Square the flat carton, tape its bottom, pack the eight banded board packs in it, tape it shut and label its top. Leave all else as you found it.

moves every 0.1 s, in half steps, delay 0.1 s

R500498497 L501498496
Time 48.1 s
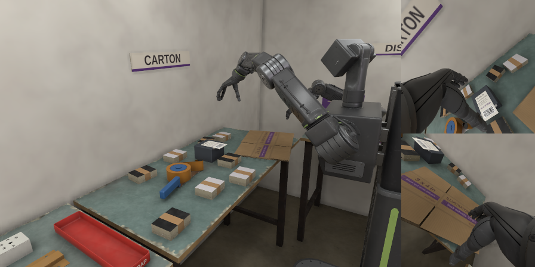C517 R629594599500600500416500554081t513490603i518589604m503590605r489590602l476588586e713582566 L532556563500600500584500446080t513510603i518411604m503410605r489410602l476412586e561518474

Lt506497501i500497499m500499500
Lt531478501i501492497m500492499r500497499
Lt549452489i503479488m500478494r499490496l498496498
Lt543430472i504474481m500472489r497477487l495492494
Lt510425460i504477481m500475486r496474483l492487488
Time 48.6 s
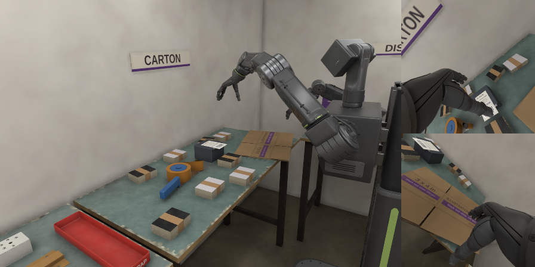C517 R629594599500600500416500554081t513490603i518589604m503590605r489590602l476588586e713582566 L532555563500600500584500446072t553481601i519398598m503396603r489404600l475411585e561518474

Lt489446469m500482486r497483488l492488488
Lt483471483r498492493
Lt489489493m500494494r499495495
Lt493495498
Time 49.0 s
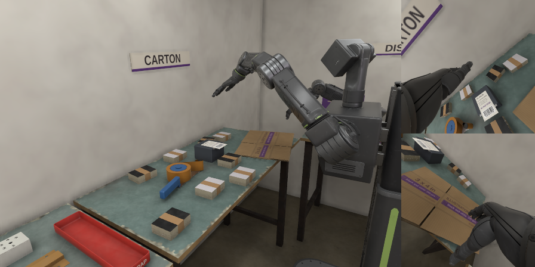C517 R629594599500600500416500554081t513490603i518589604m503590605r489590602l476588586e713582566 L532555563500600500584500446026t552416564i522382585m503373587r485382585l468400575e561518474

Rt506503501i500503499m500501500
Rt531522501i501508497m500508499r500503499 Ll499497496
Rt549548489i503521488m500521494r499511496l498504498 Lt501500500l499498497
Rt543570472i504527481m500528489r497524487l495508494 Lt500500499
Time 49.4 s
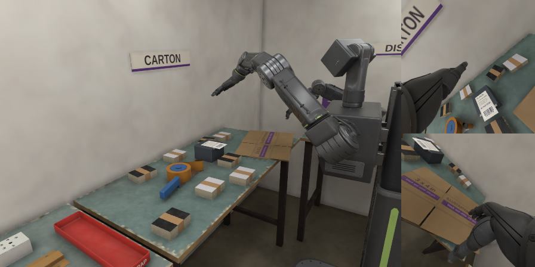C517 R629594599500600500416500554081t531500605i518594602m503594605r489592602l476588586e713582566 L532555563500600500584500446023t547413563i522382585m503371585r485378582l467399574e561518474

Rt510575460i504523481m500526486r496526483l492513488 Lt501500500
Rt489554469i502514486m500519486l492512488 Lt499500500
Rt483529483i501505494r498510491 Lt498499500
Rt489511493m501505495 Lt499499500
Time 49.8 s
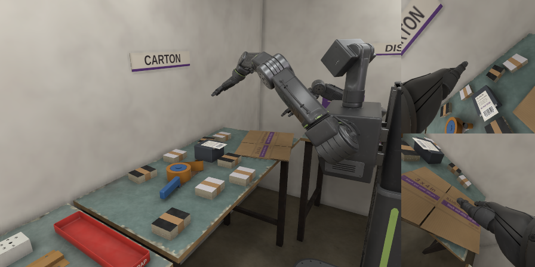C517 R629594599500600500416500554030t556580566i522619584m503626589r486619585l469599577e713582566 L532555563500600500584500446024t549414562i522382585m503371585r485378582l467399575e561518474

Rt493505498i500501499r500502498
Ri500501499
R496500496499498501500l499503496
R490500493497494503500i500501499l499502497e494508506 Lt499500500
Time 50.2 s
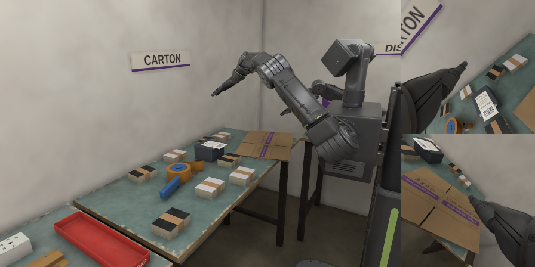C517 R629594599500600500416500554024t548587563i522619583m504628586r485622582l467601575e713582566 L532555563500600500584500446023t548413562i522382585m503371585r485378582l467399575e561518474

R481502490497490506500i500501499e487512510
R472502489496486507500e482518516
R462502485493482510500i500501499e478520520
R452502481492476511500i500501499e474522525 Lt498499500
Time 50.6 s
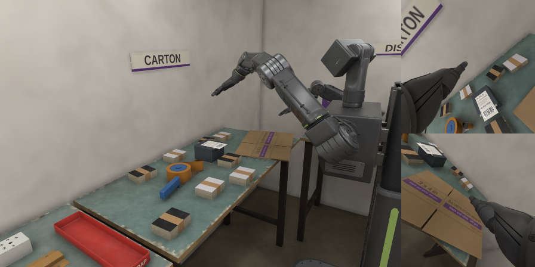C517 R626594598497600497413499549025t547587563i522620582m504628586r485622582l467601575e710585569 L532555563500600500584500446024t548413562i522382585m503371585r485378582l467399574e561518474

R443500476492472514500e462524530
R436496471493468516500e460522533 Lt501500500
R430490469492464517500e454520536
R427484466493460516500e450514541 Lt501500500
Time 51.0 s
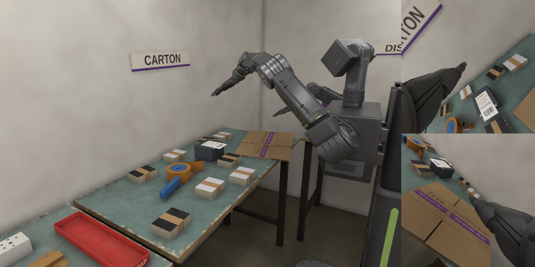C517 R616594594491599492406494535025t547587563i522621581m504628586r485622582l467601575e704588574 L532556563500600500584500446023t547413562i522382584m503371585r485378582l467399574e561518474

R427480463496458516500e446506542
R427476463499458516500e443500542 L500500497t500500501i500498497l500498498
R429472462499458516500e444492541 Lt499500500
R433466463500460514500e446484539 Ll500498498
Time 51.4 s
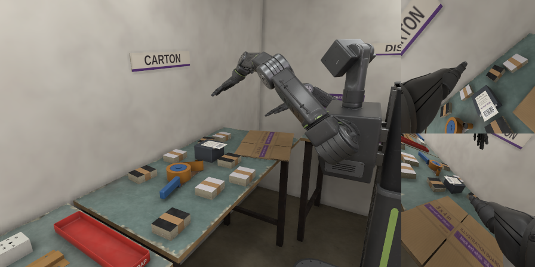C517 R604591589485598486402487512025t547587563i522621581m504628586r485622582l467601575e695588581 L532556563500600500584500446024t548413562i522382584m503371585r485378582l467398573e561518474

R441464466504462513500e453476535 Lt497499500l500498498
R449462470506466511500e455466532 Lt495498500l500498498
R456460477506468511500e462460528 Lt498499500
R463460484507472510500e474456522 Lt501500500
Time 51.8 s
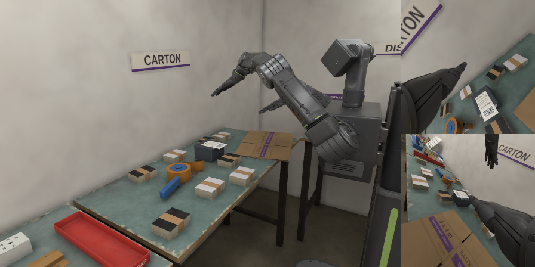C517 R594586583482597484402481490025t547587563i522621581m504628586r485622582l467601575e687583587 L532556563500600500584500446022t544412562i522382584m503371585r485378582l467396571e561518474

R472460492507476510500e482456516 Lt503501500
R480462498509482511500e490456510 Ll500501501
R487462504507486510500e496460507
R493464510507490510500e501462504 Lt501501500
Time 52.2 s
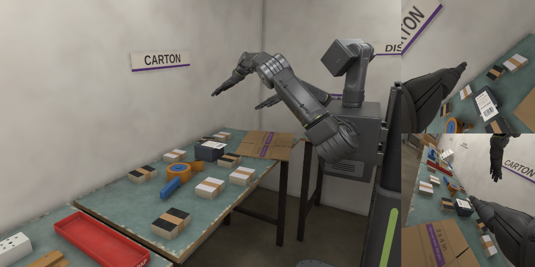C517 R589580582479597486406476476025t547587563i522621581m504628586r485622582l467601575e685575589 L532556563500600500584500446023t547413562i522382584m503371585r485378582l467396571e561518474

R496466516507494510500e506462500 Le501502501
R502468518504496510500e508470497 Lt499500500
R506470520504498510500e514476494 Lt499500500
R509474520503500508500e514478494 Le500500503
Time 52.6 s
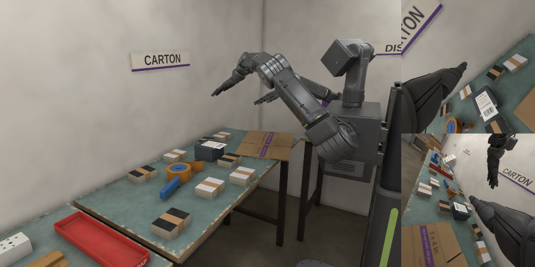C517 R588574585475596488408472471025t547587563i522621581m504628586r485622582l467601575e686570588 L532556563500600500584500446024t547413562i522382584m503371585r485378582l467396571e561517474

R509478520503502508500
R510480518502502507500
R509484517502502507500
R507488513500502506500
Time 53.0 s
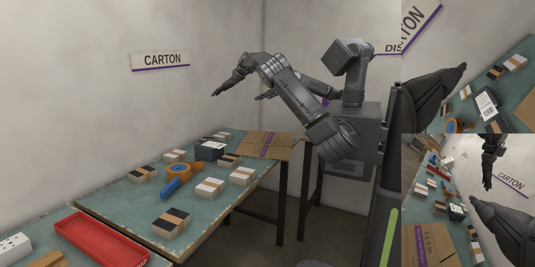C517 R589571589470595490409468472025t547587563i522621581m504628586r485622582l467601575e688567587 L532556563500600500584500446023t546413562i522382584m503371585r485378582l467396571e561517474

R504492507500502506500
R503494503
hold
hold
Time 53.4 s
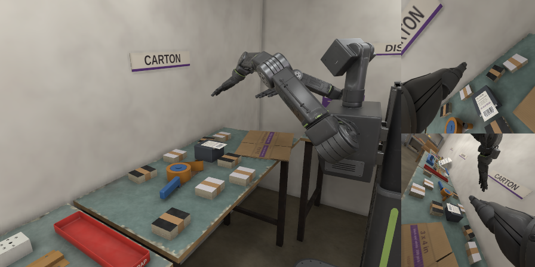C517 R590570591467594490410466473025t547587563i522621581m504628586r485622582l467601575e690566587 L532556563500600500584500446024t546413562i522381584m503371585r485378582l467396571e561517474

hold
hold
hold
R501498496
R503496494
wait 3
